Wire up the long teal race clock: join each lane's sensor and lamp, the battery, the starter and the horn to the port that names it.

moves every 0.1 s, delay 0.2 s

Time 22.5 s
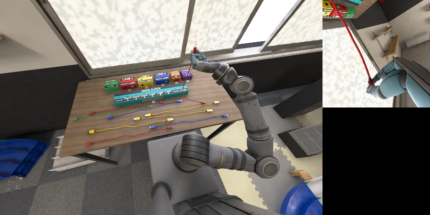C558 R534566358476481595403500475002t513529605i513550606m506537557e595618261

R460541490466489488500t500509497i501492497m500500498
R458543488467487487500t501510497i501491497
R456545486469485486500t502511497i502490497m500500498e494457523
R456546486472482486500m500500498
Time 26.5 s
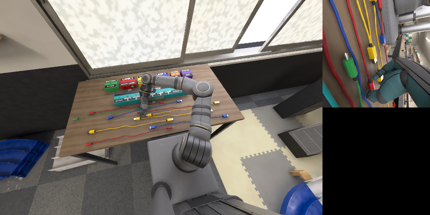C558 R464654338447583487524500403016t512520605i512560606m505536560e548599333

R503479501
R504471500
R504470501
R503478501
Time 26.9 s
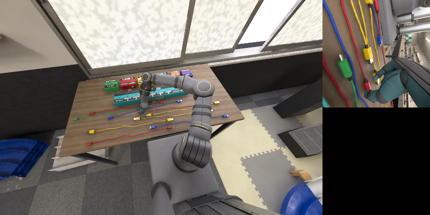C558 R465650339447584487524500403015t512520605i512559606m505536562e549598333

hold
hold
hold
hold
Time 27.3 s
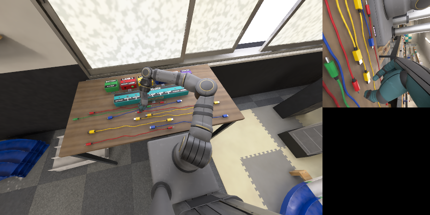C558 R466643339447584487524500403015t512520605i512559606m505536562e550594332

hold
hold
hold
R501500499
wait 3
B500501500
B498508500
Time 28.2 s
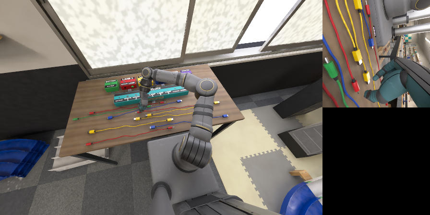C558 R466643339447584487524500403015t512520605i512559606m505536562e550594332

B495522500
B491538500
B489550499
B487556499
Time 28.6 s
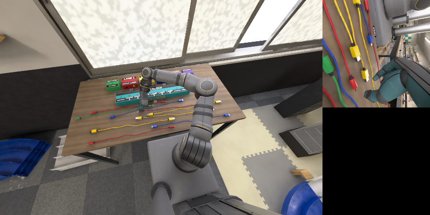C558 R465643338446583487524500403015t512520605i512559606m505536562e551595332

B487556499
R500499500 B489550500
B491539500
B494525500
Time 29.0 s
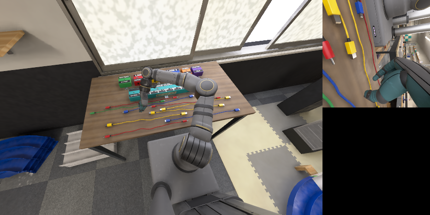C558 R466643339447584487524500403015t512520605i512559606m505536562e553594333

hold
hold
hold
hold
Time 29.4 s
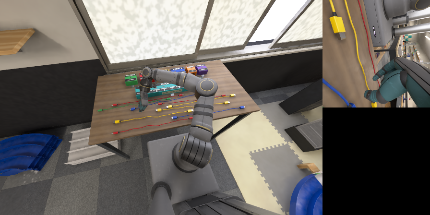C558 R466643339447584487524500403015t512520605i512559606m505536562e551594332

hold
hold
R505499500501506497500
R509499501501514493500
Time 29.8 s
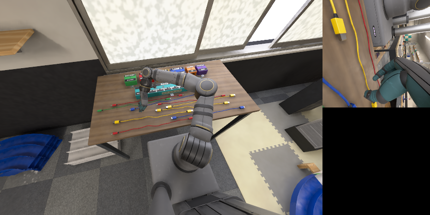C558 R466643339447584487524500403015t512520605i512559606m505536562e550594332

R515499502501523489500
R518500502501528486500
R520500502500531484500
R521500502498532484500
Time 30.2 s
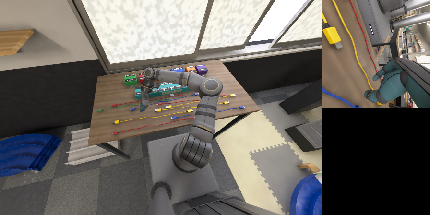C558 R469643339452588497507500400015t512520605i512559606m505536562e553591330

R521499503496533484500
R521499504495533484500
R520500505493533484500
R520500505492533485500
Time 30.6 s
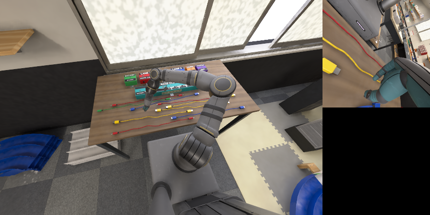C558 R477644340471595509469500405015t512520605i512559606m505536562e560582323

R521500506490533487500
R521500506490533488500
R521500506488533489500
R521500506487533489500
